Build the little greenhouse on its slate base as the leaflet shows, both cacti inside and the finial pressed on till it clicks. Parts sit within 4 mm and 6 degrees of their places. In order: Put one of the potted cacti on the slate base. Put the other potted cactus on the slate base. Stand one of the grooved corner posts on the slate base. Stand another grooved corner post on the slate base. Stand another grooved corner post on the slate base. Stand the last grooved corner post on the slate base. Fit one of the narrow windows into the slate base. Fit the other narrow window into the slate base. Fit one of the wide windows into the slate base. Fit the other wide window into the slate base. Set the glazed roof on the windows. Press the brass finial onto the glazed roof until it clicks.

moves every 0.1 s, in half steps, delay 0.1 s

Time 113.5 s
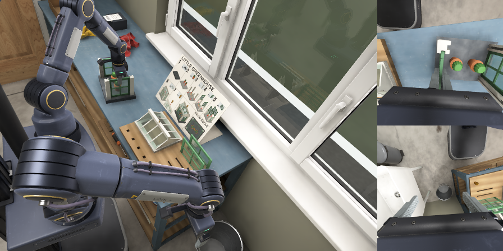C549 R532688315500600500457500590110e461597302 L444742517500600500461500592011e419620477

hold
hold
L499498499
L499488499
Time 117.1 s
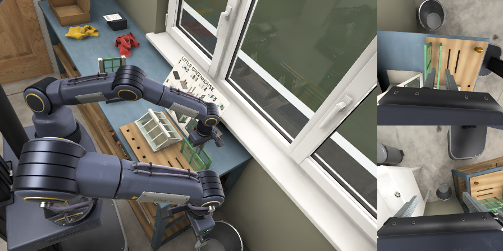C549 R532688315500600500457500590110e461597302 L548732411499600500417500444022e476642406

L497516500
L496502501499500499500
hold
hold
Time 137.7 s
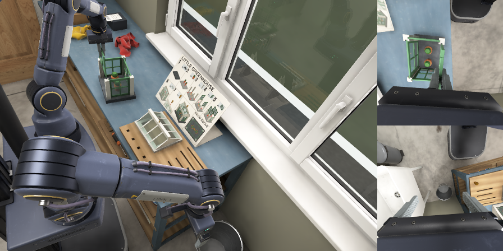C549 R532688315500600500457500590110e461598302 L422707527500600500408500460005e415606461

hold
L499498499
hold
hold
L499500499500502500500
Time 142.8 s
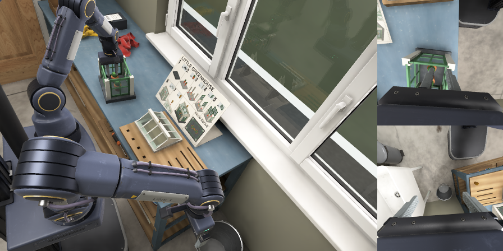C549 R532688315500600500457500590110e461598302 L441727511500600501410500457030e427610461

L583510427500494500500
L583510427500494500500
L581508429499496499500
L583508430499496499500
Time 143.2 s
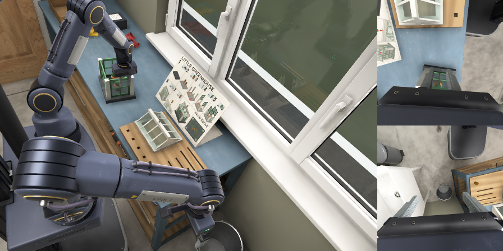C549 R532688315500600500457500590110e461598302 L460729495500600500412500453030e437609452

L581508432500494500500
L584508429500494500500
L581508429499494499500
L583510427499494499500
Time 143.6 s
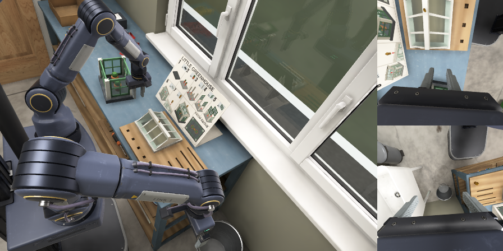C549 R532688315500600500457500590110e461598302 L478731480500600500414500449030e447611442

L583510430
L581510432500496500500
L580510430499494499500
L570518440499494499500
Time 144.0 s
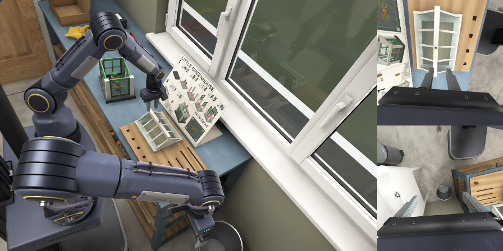C549 R532688315500600500457500590110e461598302 L496734465500600500416500445030e457616431

L543532464
L516536485
L501520499
hold
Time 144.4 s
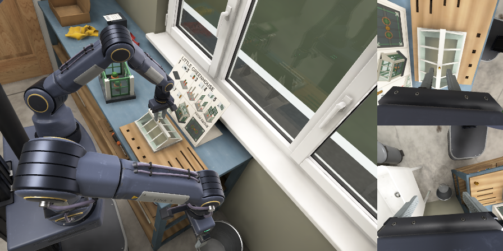C549 R532688315500600500457500590110e461598302 L503740459500600500417499444030e463621428

L497500500501500499500
L497500500
hold
hold
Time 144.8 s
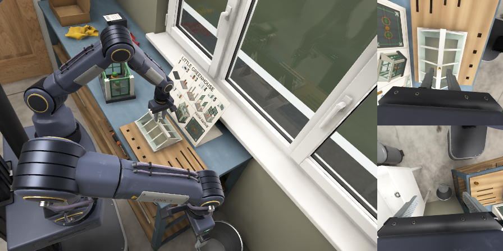C549 R532688315500600500457500590110e461598302 L502740459500600500417500444030e463621428

hold
L497498503
hold
L497498503
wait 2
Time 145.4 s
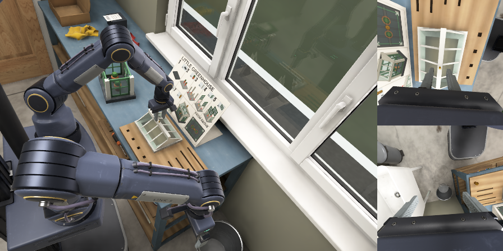C549 R532688315500600500457500590110e461598302 L502740460500600500417500444030e463621428

L499518501
L499540501
L499548501
L499542499
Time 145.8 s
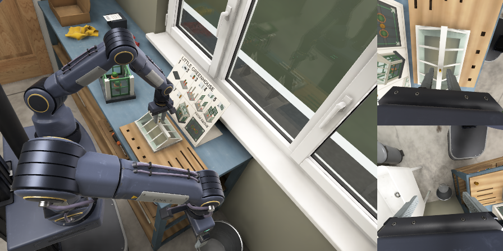C549 R532688315500600500457500590110e461598302 L503747460500600500417500444030e466625430

L497526500
hold
hold
L497498500500500500476
hold
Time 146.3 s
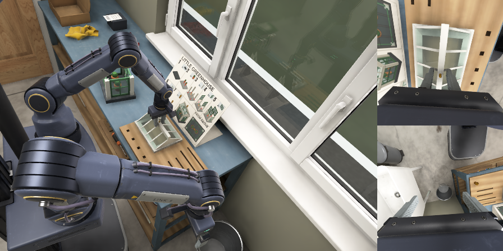C549 R532688315500600500457500590110e461598302 L502750460500600500417500444030e468628431

hold
hold
hold
hold
hold
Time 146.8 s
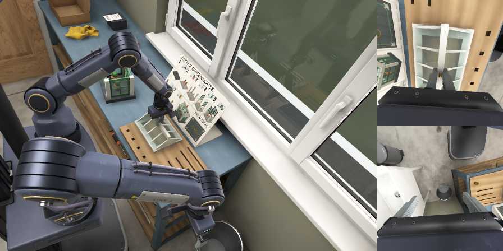C549 R532688315500600500457500590110e461598302 L502750460500600500417500444013e468628431

hold
L499478501
L497454503
L491426508
L484410515500502500500
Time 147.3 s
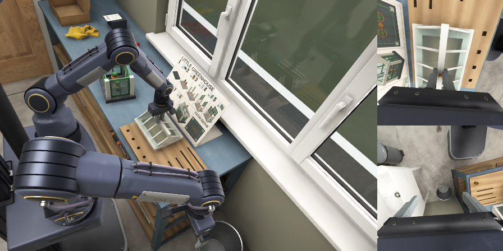C549 R532688315500600500457500590110e461598302 L502741461500600500417500444013e463622429

L476406527
L464412541500502500500
L450426555500504500500
L441442563500504500500
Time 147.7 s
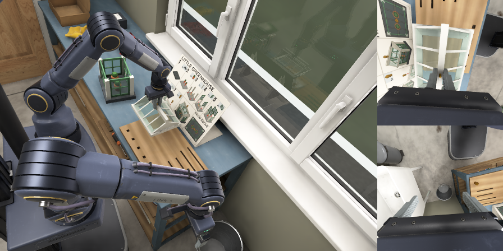C549 R532688315500600500457500590110e461598302 L495723469500600500416500446013e451611431

L437456573500504500500
L434468576500506500500
L430476577500506500500
L431480576500504500500
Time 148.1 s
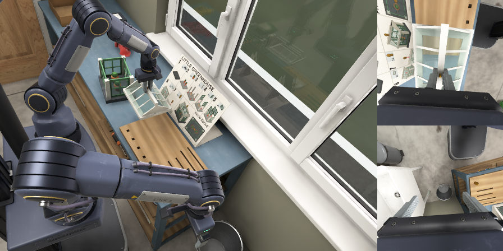C549 R532688315500600500457500590110e461598302 L480715486500600500413500450013e441606440

L434482576500504500500
L433480577501506501500
L433480577501506501500
L433480577500504500500
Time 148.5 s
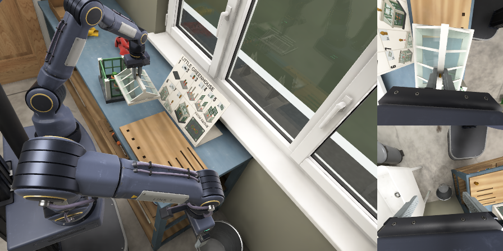C549 R532688315500600500457500590110e461598302 L466711502500600500412500453013e434606449

L433480577500504500500e483508534
L433482574500506500500
L431480576
L431480576503504500500
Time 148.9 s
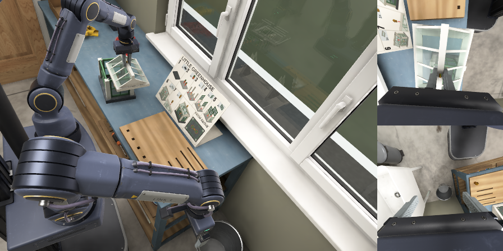C549 R532688315500600500457500590110e461598302 L451708520500600499410500456013e429608457

L433480577503506500500
L436486571500506500500
L444512560500504500500
L460538545
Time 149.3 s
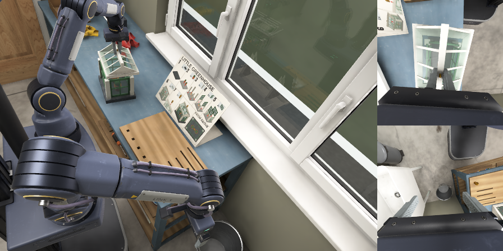C549 R532688315500600500457500590110e461598302 L438707535500600500408500460013e426613466

L480544522
L491538506
L499520499
L500504497500502500500
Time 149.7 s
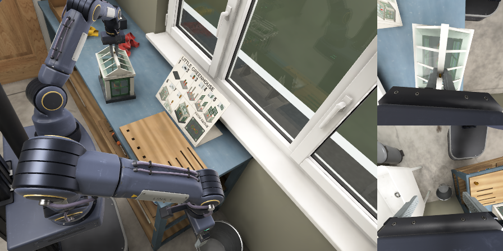C549 R532688315500600500457500590110e461598302 L435715539500600500408500460013e427617471

hold
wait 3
L499496496
L500496494
hold
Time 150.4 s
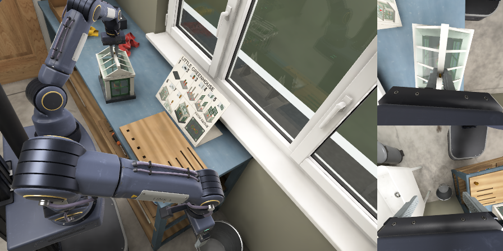C549 R532688315500600500457500590110e461598302 L435715538500600500408500461013e427617470

hold
L499498499
hold
L499500499
L499504499
L499506499500498500500
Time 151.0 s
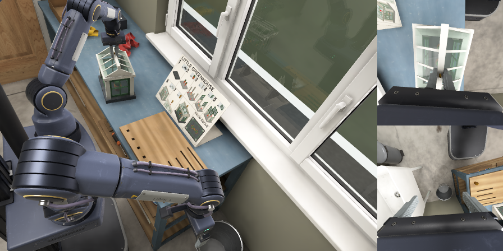C549 R532688315500600500457500590110e461598302 L435715538500600500408500461013e427617471

L499506499
L499506499
L499506499
L499506499
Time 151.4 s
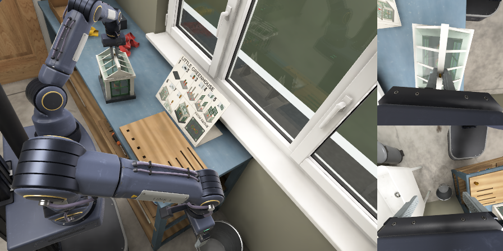C549 R532688315500600500457500590110e461598302 L435717538500600500408500460013e428618471

L497506497
L497506497
L499506499
L499504499
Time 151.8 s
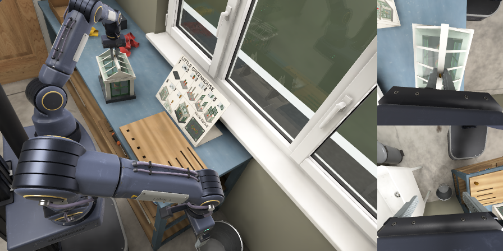C549 R532688315500600500457500590110e461598302 L435719538500600500408500460013e428619472

hold
hold
L499502499500500500517
hold
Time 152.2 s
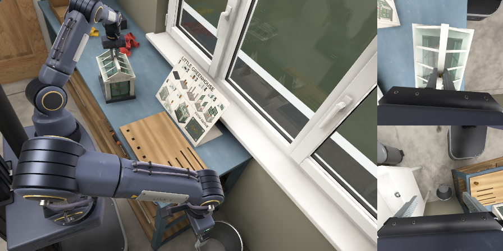C549 R532688315500600500457500590110e461598302 L435719538500600500408500460013e428619472

hold
L499500499
hold
hold
L499486499
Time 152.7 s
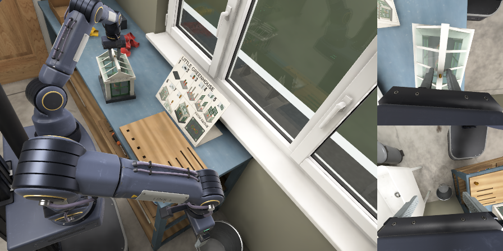C549 R532688315500600500457500590110e461598302 L435720538500600500408500460030e428619472

L499466499
L503442489500500500510
L515426469
L528440445
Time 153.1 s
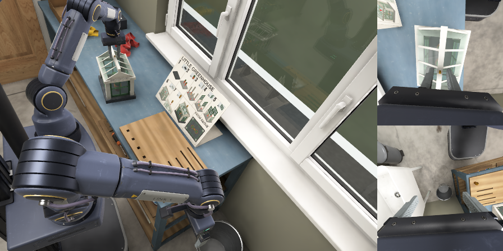C549 R532688315500600500457500590110e461598302 L436711537500600500408500460032e426613467

L541476421
L548508409
L548520406e506474452
L549524407e510480456
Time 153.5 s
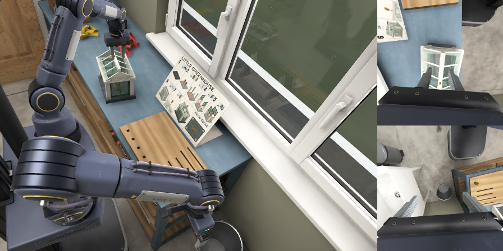C549 R532688315500600500457500590110e461598302 L445707520500600500408500460040e425606455

L551524406e510482459
L546522407e510486462
L546522407
L548524406
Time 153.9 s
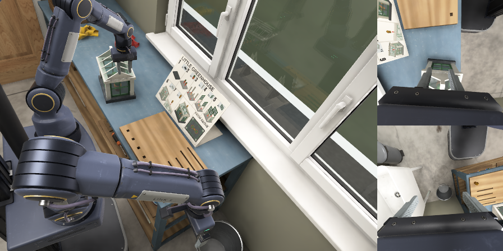C549 R532688315500600500457500590110e461598302 L456713499500600500408500460040e428602446

L548524409
L548524409499498499500
L548524406
L548522406
